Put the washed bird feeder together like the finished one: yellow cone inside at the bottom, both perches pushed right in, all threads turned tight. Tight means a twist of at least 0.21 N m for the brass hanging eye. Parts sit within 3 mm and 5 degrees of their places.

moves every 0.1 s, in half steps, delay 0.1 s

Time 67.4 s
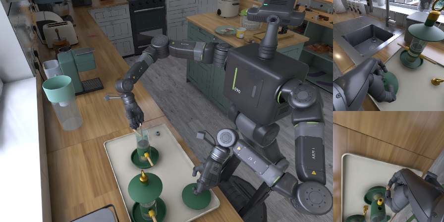C538 R457694459517546413523584549000t518535606i519556608m507544564r491541558l479541552e492625545 L522693382448584516512489599024t516481607i517426608m507457574r490460566l479461559e608665349

R506514500501540457500 L511536497490504499500
R507514498503538459500 L504516499
R509512488502528468500
R515506475499518479500
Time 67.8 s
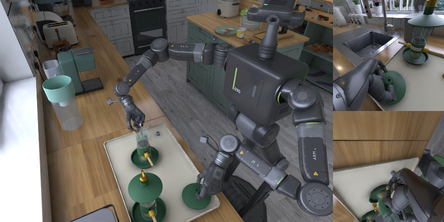C538 R457697459505544410559571538000t518535606i519556608m507544564r491541558l479541552e491629544 L525700381450586509517500599024t516481607i517426608m507457574r490460566l479461559e611667349

R514500477499510489500
hold
Rt501503499i500495498m500501500r499501499
hold
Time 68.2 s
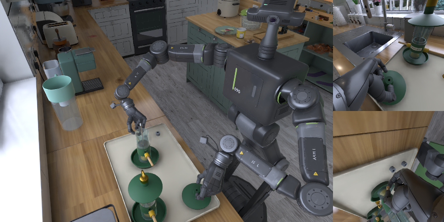C538 R459698455502544410570564532000t518535606i519556608m507544564r491541558l479541552e490630542 L525700381450586509516500599024t516481607i517426608m507457574r490460566l479461559e611667349

hold
hold
hold
L500498500
R502498501
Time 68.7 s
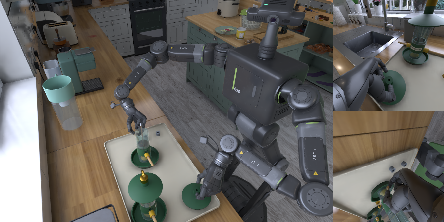C538 R459698455502544410570564532000t518535606i519555608m507545564r490542557l479541552e490630542 L525700381450586509516500599024t516481607i517426608m507457574r490460566l479461559e611667349

hold
hold
L502514501t500499500i500502500
L502528501t501495500i501505500
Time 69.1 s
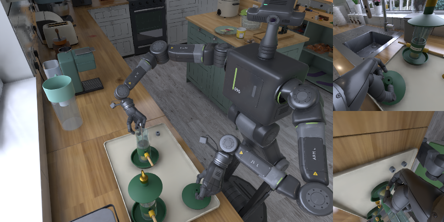C538 R459698455502543410570564532000t518535606i519555608m507545564r490542557l479541552e490630542 L525700381449586509516500599024t516481607i517426608m507457574r490460566l479461559e611667349

L502530501
L502518499i501505500e504500501
L502508501499500502500t500497500i500505500
Li500505500
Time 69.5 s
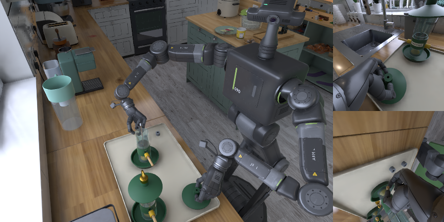C538 R459698455502544410570564532000t518535606i519555608m507545564r490542557l479541552e490630542 L525706381449586509517500599017t517476607i518432608m507457574r490460566l479461559e612669350

Lt500498500i500505500
Lt501497500i501505500
Lt501496500i500501500
Lt500499499i500502499
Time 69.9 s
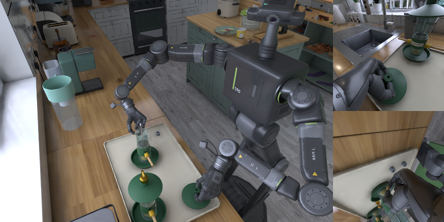C538 R459698455502544410570564532000t518535606i519555608m507545564r490542557l479541552e490630542 L525706381449586509516500599012t517474607i518437609m507457574r490460566l479461559e612669350

Lt500496498i501505497m500500497r500499498l500500498
L502494499t500494497i502508496r500500497
L502474501m500500497l501500497
L501450504500502500500t500493497i501510496m500500497r500500497
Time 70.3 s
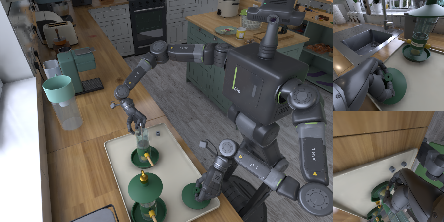C538 R459698455502544410570564532000t518535606i519555608m507545564r490542557l479541552e490630542 L525705381449586509516500599011t517472606i518437608m507457572r490460564l479461558e612669350

L492430521500512500500t501493497m500500497r500500497l501499498
L482424537500520500500m500500497r500500497l500500498e462476494
L468440558500528500500i502510495m500500497r500500497l500500498e448482501
L460460574500534500500e441492513
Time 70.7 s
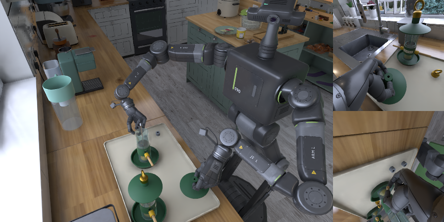C538 R459698455502544410570564532000t518535606i519555608m507545564r490542557l479541552e490630542 L522692386450586513526500597010t517472607i517436609m507457568r490460561l479460555e608665349

L455478585500536500500m500500497r500499497l500499498e438504523
L456488588500534500500e439506527
L457496586500532500500m500500497l500499498e440506530
L458496580500530500500e445504529
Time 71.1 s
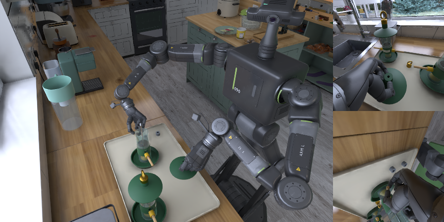C538 R458698455502544410570564532000t518535606i519555608m507545564r490542557l479541552e490630542 L512688404456586525549500587010t517472607i518436609m507457565r490459558l479459553e595665353

L466498567502526501500m500499498r499499499l500499498e456502526
L475498549501520502500
L489498526
L498498508500504500500m500499500r500499499
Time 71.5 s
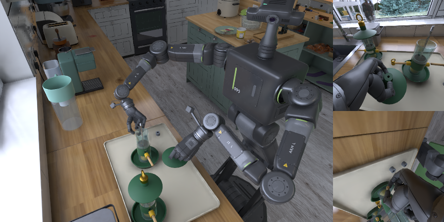C538 R458698456502543410570564532000t518535606i519555608m507545564r490542557l479541552e490630542 L505688417460586532563500577011t517472607i518436609m507456563r490458557l478458551e585665358

hold
L503496497
hold
hold
R505498495504496501500
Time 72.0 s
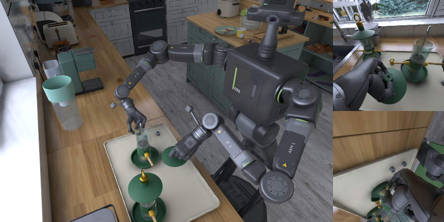C538 R459698455502543410570564532000t518535606i519555608m507545564r490542557l479541552e490630542 L504688418461586533564500577011t517472607i518436609m507455563r490458556l478458551e584666359

R508498492505492503500
R510496486
R510496486502496501500
R510498484
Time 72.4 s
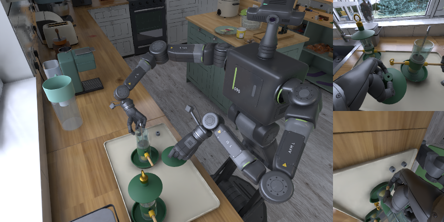C538 R460698454504545411568564536000t518535606i519555608m507545564r490542557l479541552e490630540 L504688418461586533564500577011t517472607i518436609m507455563r490458556l478458551e584666359

R511498482500500500500
R511498480
R511496482
R509496488
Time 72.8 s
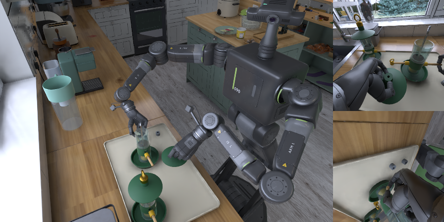C538 R461699451505546411568564537000t518535606i519555608m507545564r490542557l479541552e489630538 L504688418461586533564500577011t517472607i518436609m507455563r490458556l478458551e584666359

hold
hold
hold
R502498499t500502499i500498498 L495476503499498502500
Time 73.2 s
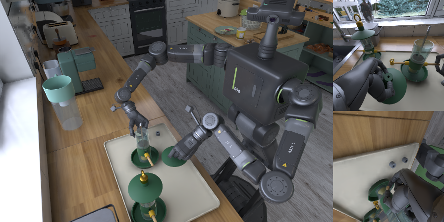C538 R462698449505546411567564537000t518535606i519555608m507545564r490542557l479541552e489630537 L504688418461586533564500577011t517472607i518436609m507455563r490458556l478458551e584666359

Rt501500500i500499500 L486452507499494502500
Rt500499500i500501500 L477428510499492502500e447470519
Rt500498500i500502500e499494498 L472414513500490500500e438460523
Rt500497501i500503500 L467404514500488500500e432452530
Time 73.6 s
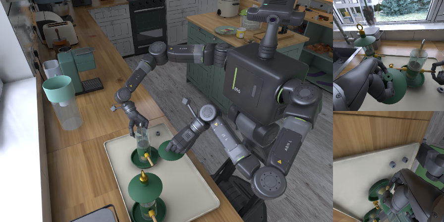C538 R462699449505546411568564537002t519534607i518556608m507545564r490542557l479541552e489630537 L500677419458586531560501580011t517472607i518436609m507455563r490458556l478458551e578663361

R503496505t500496501i500503500 L467404516499488502500e435450534
R498492524t499493500i499509500m500499504r500499502l500499502 L465404516499488502500e439448536
R495484544t499496499m500499506r500499504l501498503 L462406517499488502500e442430532
R493468542m500500506l500499505 L455416521499488502500e445402529
